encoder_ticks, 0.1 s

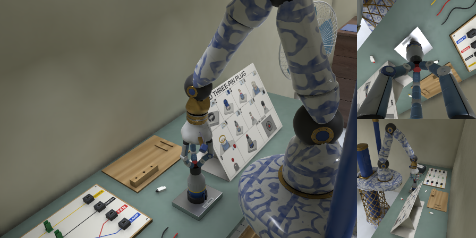R joints -32 11 -15 138 9 27 -10, 365 101 166, 8 4 -100, 94 33 9, 13, tips 0 -13 147, 13 8 147, -13 8 147. Torso joints 589. Base. Camera -148 714 795, 58 -63 -51, -76 -64 -8
1688,2176,1877,3613,2146,2355,1939,13,0,-13,147,13,8,147,-13,8,147,589,0,0,2048

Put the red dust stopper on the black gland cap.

1693,2176,1882,3613,2148,2355,1921,13,0,-14,147,14,9,147,-14,9,147,589,0,0,2048
